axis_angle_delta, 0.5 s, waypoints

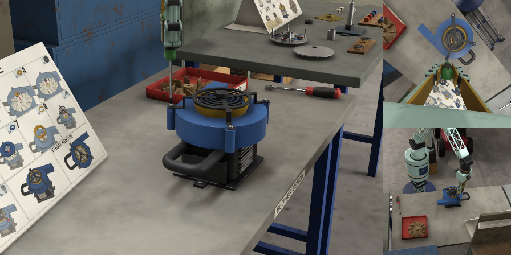R 829 -48 311, 0 0 -100, -14 99 0, 30. Base. Camera 817 1106 603, -3 -92 -40, -100 3 0

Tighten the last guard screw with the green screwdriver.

position: 0.0 0.0 0.8; rotation: 0.01 0.01 1.00 8.6; gripper: 0.0
base: 0.0 0.0 0.0
